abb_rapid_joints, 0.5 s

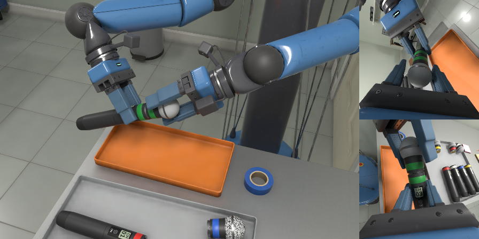R joints 55 -7 102 47 -104 46, 368 -349 128, 48 56 -68, 87 -19 46, 35. L joints -53 6 83 37 -33 60, 372 -289 154, 25 -86 -44, -33 35 -88, 62. Torso joints 786. Camera 882 -159 645, -70 -12 -70, -17 98 0
T_ROB_R: MoveAbsJ [54.8,-6.6,102.2,47.2,-104.0,45.6], vmax, fine, tool0;
T_ROB_R: g_MoveTo 35.2;
T_ROB_L: MoveAbsJ [-52.8,6.0,83.2,37.3,-32.5,60.5], vmax, fine, tool0;
T_ROB_L: g_MoveTo 62.2;
Set_torso [786.2];

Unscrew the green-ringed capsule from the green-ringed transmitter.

T_ROB_R: MoveAbsJ [54.9,-6.7,102.4,47.3,-104.1,45.6], vmax, fine, tool0;
T_ROB_R: g_MoveTo 25.5;
T_ROB_L: MoveAbsJ [-51.4,5.0,78.3,66.4,-25.1,-5.6], vmax, fine, tool0;
